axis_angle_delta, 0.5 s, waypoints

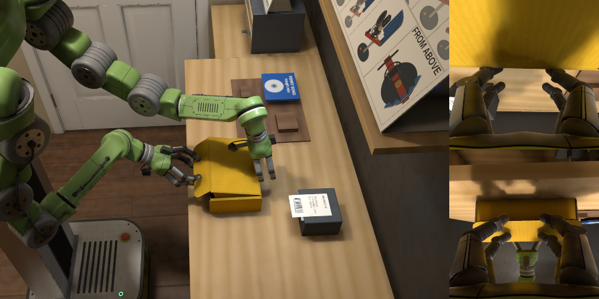R 459 -28 74, 84 0 -55, 0 100 0, 50, tips 18 -33 146, 18 33 147, -18 33 146, -18 -33 147. L 682 -22 71, 23 0 -97, 0 100 0, 70, tips 18 43 147, 18 -43 147, -18 -43 147, -18 43 147. Base. Camera 484 -934 1249, 5 64 -77, 100 -7 1

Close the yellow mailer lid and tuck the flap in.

right position: 2.7 0.0 3.6; rotation: 0.02 -1.00 0.02 9.2; gripper: 5.0; thumb: 0.0 0.0 0.0; index: 0.0 0.0 0.0; middle: 0.0 0.1 0.1; ring: 0.0 -0.1 0.0
left position: -0.4 0.0 -0.2; rotation: 0.01 0.94 -0.35 0.3; gripper: 6.8; thumb: 0.1 -0.1 0.0; index: 0.0 0.1 -0.1; middle: 0.0 0.0 0.0; ring: 0.0 0.1 0.0
base: 0.0 0.0 0.0
